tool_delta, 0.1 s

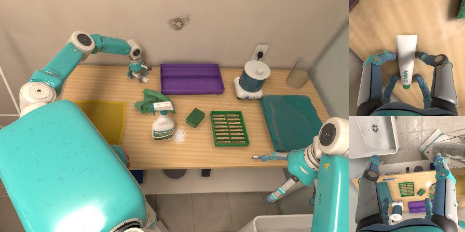R 324 536 181, 0 100 0, -66 0 76, 126, tips 0 -73 123, 72 0 123, 0 72 123, -72 0 123. L -148 977 937, 4 100 9, 32 7 -94, 64, tips 0 39 123, 38 0 123, 0 -38 123, -39 0 123. Base. Camera 992, 6 83 56, 100 -7 0

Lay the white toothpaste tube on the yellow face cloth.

R499500500 L500500504500500500490t500494500i495500500m500505500r505500500 B500500500
